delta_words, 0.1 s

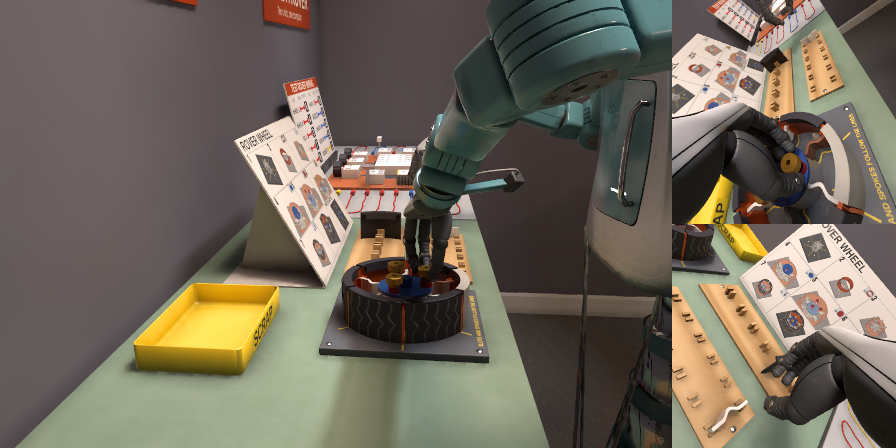R 206 278 1246, 0 100 0, -98 0 -21, 24, tips 15 27 124, 24 66 125, 6 66 125. L 129 306 825, 0 100 -1, 29 -1 -96, 27, tips 15 -26 124, 24 -68 125, 7 -68 125. Base. Camera 387, -1 27 96, 100 2 0

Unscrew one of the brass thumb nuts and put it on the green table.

R right 0 open 1t500500500i500500500m500500500 L left 1 up 1 away 1 cw 13 open 1t500500500i500501500m500500500 B500500500
